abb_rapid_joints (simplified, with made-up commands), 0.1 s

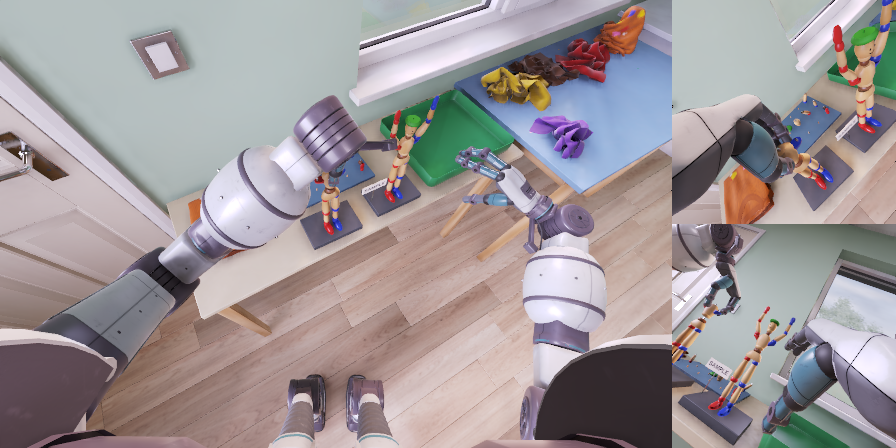R joints 9 21 21 89 116 -70 -88, 591 -353 897, 56 66 -50, 33 38 87, 119, tips 21 -14 152, 30 130 154, 6 130 154. L joints 42 20 -47 127 5 -114 60, 542 16 986, -2 1 -100, -98 -20 2, 23, tips 22 -35 153, 33 -79 154, 9 -78 155. Torso joints 546. Base. Camera 123 0 1506, 47 0 -88, 1 -100 0
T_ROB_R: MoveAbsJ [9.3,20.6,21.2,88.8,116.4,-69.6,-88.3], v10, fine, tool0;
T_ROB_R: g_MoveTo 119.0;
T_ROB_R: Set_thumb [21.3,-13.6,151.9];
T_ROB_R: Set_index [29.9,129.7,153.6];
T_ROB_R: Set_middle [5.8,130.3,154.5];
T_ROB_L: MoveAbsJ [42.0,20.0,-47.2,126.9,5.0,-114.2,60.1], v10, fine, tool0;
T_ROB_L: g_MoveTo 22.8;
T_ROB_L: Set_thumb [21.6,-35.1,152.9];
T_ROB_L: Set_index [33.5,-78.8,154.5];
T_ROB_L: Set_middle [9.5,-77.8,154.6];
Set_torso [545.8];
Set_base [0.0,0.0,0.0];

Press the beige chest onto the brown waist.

T_ROB_R: Set_thumb [21.2,-13.5,151.9];
T_ROB_R: Set_index [30.0,129.5,153.6];
T_ROB_R: Set_middle [5.7,130.2,154.5];
T_ROB_L: MoveAbsJ [41.7,20.0,-47.3,126.7,4.8,-113.8,60.2], v30, fine, tool0;
T_ROB_L: g_MoveTo 7.6;
T_ROB_L: Set_thumb [22.7,-49.4,148.9];
T_ROB_L: Set_index [32.4,-72.0,152.4];
T_ROB_L: Set_middle [9.1,-69.8,151.6];
Set_base [0.1,-0.1,0.0];
